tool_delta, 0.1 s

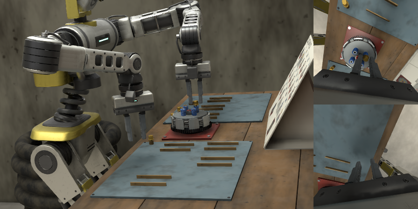R -99 409 1437, 0 100 0, -97 0 -23, 28. L 89 369 1654, 0 100 0, 99 0 -13, 21. Base. Camera 471, -2 22 98, 99 10 0

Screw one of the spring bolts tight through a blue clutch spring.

R500500500 L500500500500500443500
